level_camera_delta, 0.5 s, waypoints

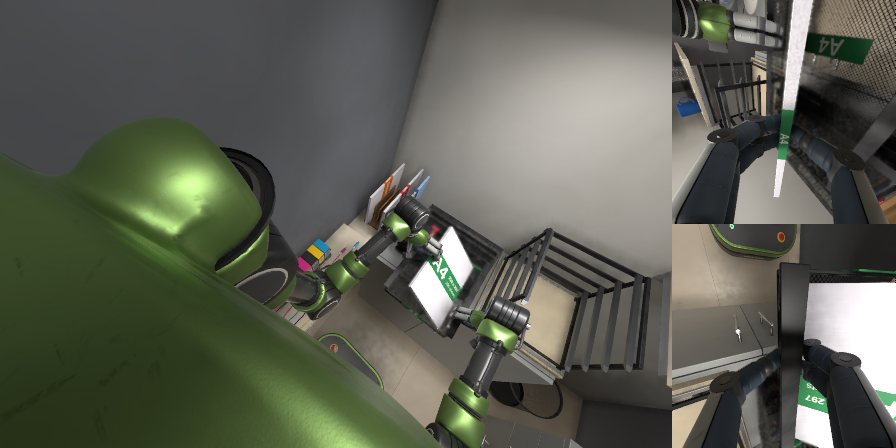R 417 823 149, -26 91 33, -74 -40 54, 0, tips 0 -6 144, 12 10 145, -12 8 145. L 331 702 329, 70 64 -30, -51 75 43, 4, tips 0 11 144, 12 -9 145, -12 -9 145. Base. Camera 974, 0 84 55, 100 0 0

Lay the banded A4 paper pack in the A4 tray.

R500499500500500500500t500522488i500477488m500479488 L487561512520503521503t500500499i500497501m500497501 B500500500
